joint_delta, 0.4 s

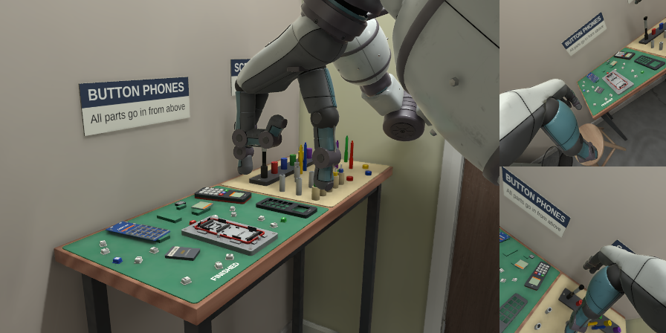R joints 84 25 -36 118 33 -115 47, 711 -82 1058, 0 0 -100, 100 0 0, 119, tips 21 -14 152, 30 130 154, 6 130 155. L joints 10 57 47 139 72 -93 15, 458 464 1021, 0 2 -100, -99 14 1, 60, tips 22 -2 154, 22 -110 155, 8 -54 93. Torso joints 408. Camera 253 901 1146, 47 -84 -25, -87 -49 -1

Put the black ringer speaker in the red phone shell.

R500500501500500500500500 L558584329454506627452477t500484489i502516482m500501500
